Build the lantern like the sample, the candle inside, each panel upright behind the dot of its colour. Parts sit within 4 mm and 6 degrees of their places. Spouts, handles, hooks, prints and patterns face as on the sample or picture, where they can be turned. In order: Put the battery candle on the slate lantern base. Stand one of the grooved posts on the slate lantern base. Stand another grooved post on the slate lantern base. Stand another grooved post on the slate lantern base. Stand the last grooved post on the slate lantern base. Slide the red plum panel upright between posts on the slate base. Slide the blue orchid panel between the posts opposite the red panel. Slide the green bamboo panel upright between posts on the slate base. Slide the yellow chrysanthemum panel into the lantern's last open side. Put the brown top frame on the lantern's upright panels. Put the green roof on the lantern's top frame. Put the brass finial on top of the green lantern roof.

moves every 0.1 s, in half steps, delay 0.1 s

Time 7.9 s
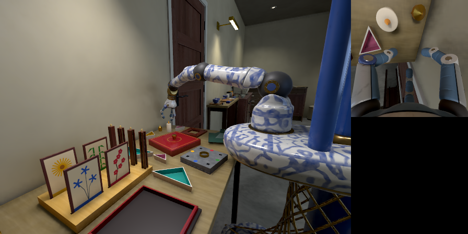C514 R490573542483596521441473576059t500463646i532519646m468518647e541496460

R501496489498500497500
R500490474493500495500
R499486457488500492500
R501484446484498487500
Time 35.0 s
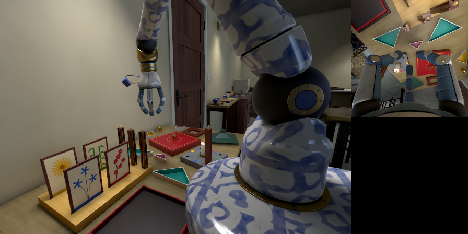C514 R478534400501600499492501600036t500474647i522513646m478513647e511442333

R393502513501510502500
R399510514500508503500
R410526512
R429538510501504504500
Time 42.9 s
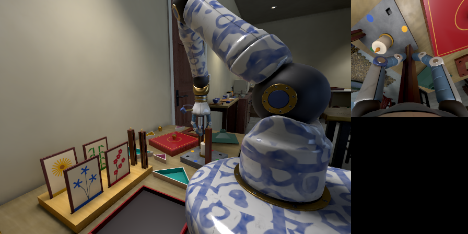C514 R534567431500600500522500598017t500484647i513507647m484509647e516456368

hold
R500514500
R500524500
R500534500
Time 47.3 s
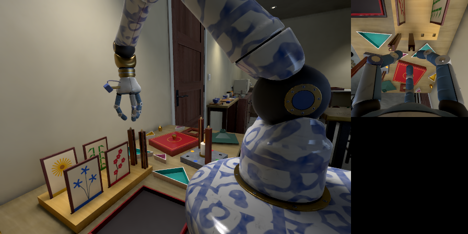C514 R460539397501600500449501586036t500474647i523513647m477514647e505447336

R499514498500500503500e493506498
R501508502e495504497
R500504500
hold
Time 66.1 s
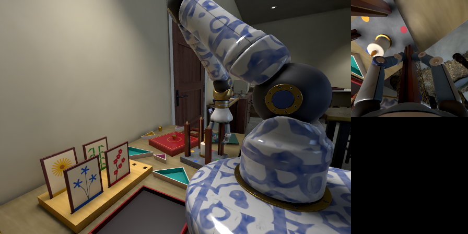C514 R554572413501600500598499480017t500483646i512507646m484509647e513457366

R500502500t500499500i501500500m499500500
R500502500t500498500i501501500m499501500
R500502500t500498500i502501500m499501500
Rt500494500i506504500m496503500
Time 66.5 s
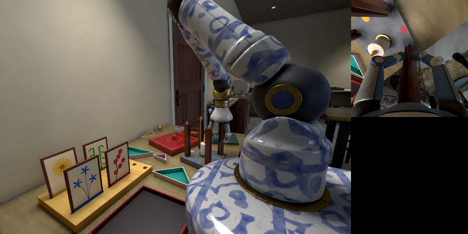C514 R554571413502600500598499479022t500480647i514508646m482511647e513457366

Rt500493500i507504500m495503500
Rt500496500i506504500
Rt500498500i504502500
R498500501
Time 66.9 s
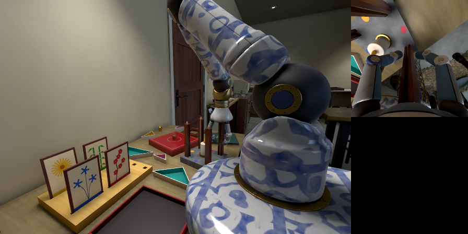C514 R554571413502600500598498479034t500474647i521512646m478513647e513457366

R500486500i501501500
R500466500
R500440500
R500420500
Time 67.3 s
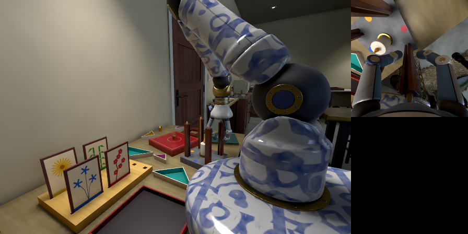C514 R554566413502600500598498480036t500474647i522513646m477514647e513455364

R500404500e503466449
R496396498e502466445
R473404488499498498500
R446422477497494500500
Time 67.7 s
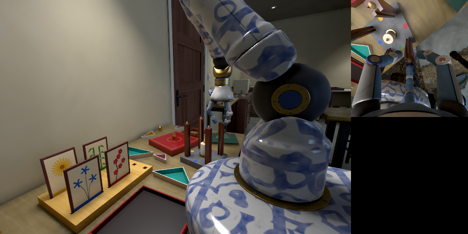C514 R553546413501600501598499480036t500474647i522513646m477514647e514447353

R420452467498488501500
R405478461498482501500
R397496457498478501500
R396502455498476501500
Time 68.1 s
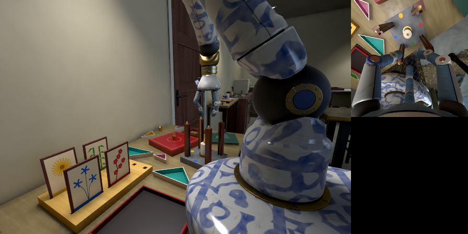C514 R533538405501600500600499492036t500474647i522513646m477514647e511442333

R397506457498474501500e481504441
R397506457498474501500
R397506457498476501500
R397506457498476501500
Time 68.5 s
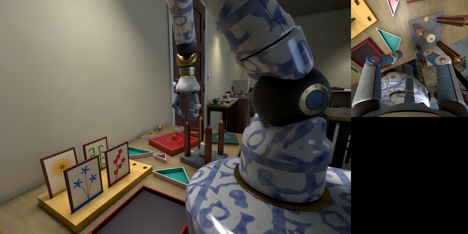C514 R514539397501600500600499508036t500474647i522513646m477514647e508443324

R397506457500474503500
R397506457500474503500
R397504457498474501500
R397504457498476501500
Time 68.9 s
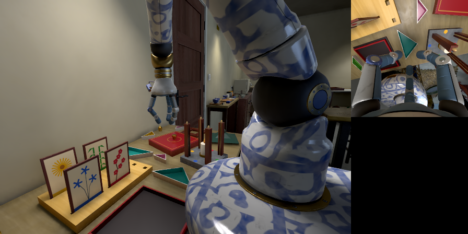C514 R493540388501600500596499526036t500474647i522513646m477514647e506445315

R397506457500476503500
R397508457500476503500
R398512458500476503500e469526481
R402518460500480503500e466532483
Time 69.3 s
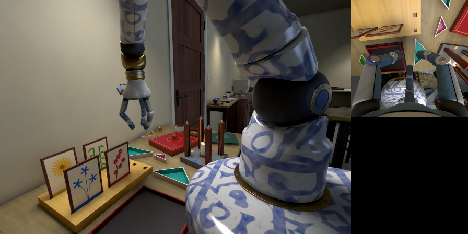C514 R471541378501600500590499543036t500474647i522513646m477514647e501448310

R415532463500488503500
R431544471498494501500
R459540484
R485530497
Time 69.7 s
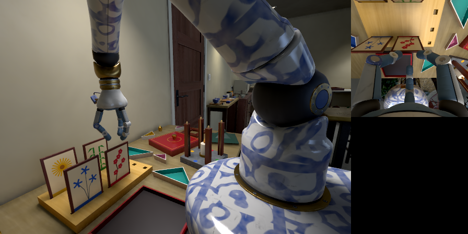C514 R454548371501600500586499551036t500474647i522513646m477514647e494456307

R498516501
R501508502
hold
hold
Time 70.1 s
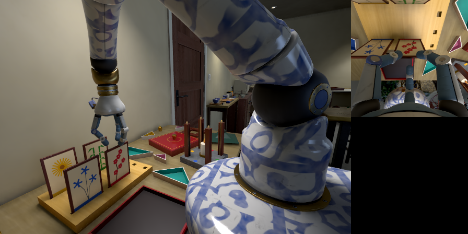C514 R453552371500600500586500550036t500474647i522513646m477514647e492458307

hold
R501514502
R501530502
R501550502500498500500
R500560500
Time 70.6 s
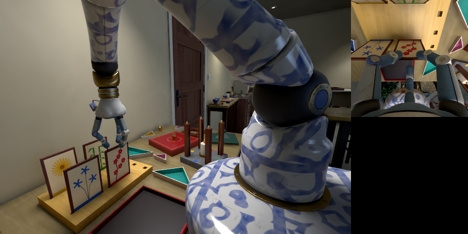C514 R453555371500600500586500550036t500474647i522513646m477514647e491459308

R502552499
R502534499
R502518499
R500508500
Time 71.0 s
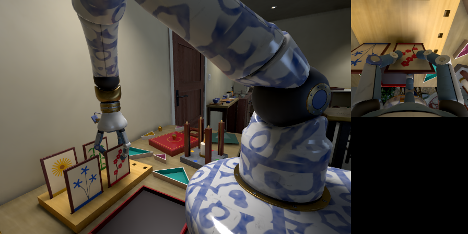C514 R454566371500600500586500551036t500474647i522513646m477514647e487463309

hold
R500500500
R500500500
hold
Rt500503500i498499500m503498499
Rt500505500i496498500m505497499
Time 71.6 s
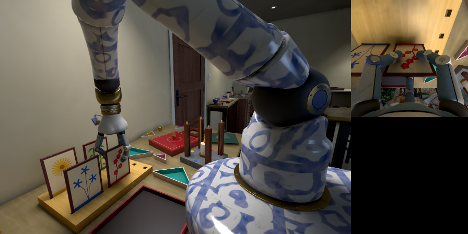C514 R453566371500600500586500551035t500474647i522513646m478513647e487464310

Rt500505500m505497500
Rt500505500i496497500m504497500
Rt500505500i496497500m504497500
Rt500505500i496497500m504497500
